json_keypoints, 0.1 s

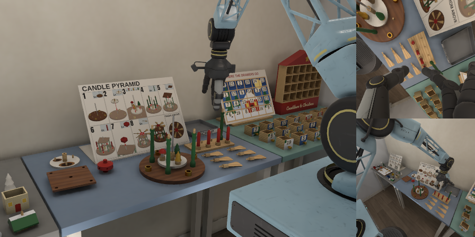R 751 -230 205, 4 -3 -100, 85 -53 5, 31, tips 0 -29 176, 30 125 157, 0 26 178, -30 123 158. Camera -199 604 534, 78 -54 -30, -56 -83 3
{"arm": {"points": [745.7, -226.9, 324.8, 729.2, -216.8, 203.7, 772.6, -243.9, 206.3], "thumb": [0.0, -28.6, 175.9], "index": [30.3, 124.6, 157.0], "middle": [0.0, 26.0, 178.0], "ring": [-30.3, 123.3, 158.4]}}

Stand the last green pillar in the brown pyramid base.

{"arm": {"points": [774.8, -279.5, 316.1, 758.8, -271.2, 194.7, 804.5, -294.2, 197.9], "thumb": [0.0, -29.0, 175.8], "index": [30.3, 124.3, 157.2], "middle": [0.0, 26.7, 177.9], "ring": [-30.3, 124.8, 157.6]}}
